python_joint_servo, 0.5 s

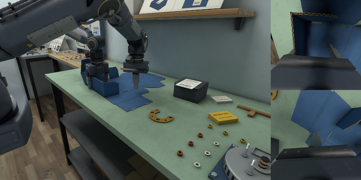R joints 13 60 32 69 -52 69 -3, 595 -177 47, 0 0 -100, -55 83 0, 0. L joints 4 67 40 83 -68 71 -30, 512 40 15, 1 11 -99, 100 -4 0, 89. Torso joints 546. Base. Camera 120 -695 315, 62 68 -38, 74 -67 0
right.servo_j([0.232, 1.041, 0.554, 1.203, -0.900, 1.199, -0.061])
right.gripper.move(0.000)
left.servo_j([0.069, 1.171, 0.703, 1.454, -1.190, 1.245, -0.528])
left.gripper.move(0.089)
torso.move(0.546)
base.move(0.000, 0.000, 0.000)

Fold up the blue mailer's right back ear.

right.servo_j([0.204, 1.155, 0.460, 0.947, -0.828, 1.223, 0.380])
left.servo_j([0.070, 1.202, 0.699, 1.423, -1.173, 1.260, -0.560])
left.gripper.move(0.090)
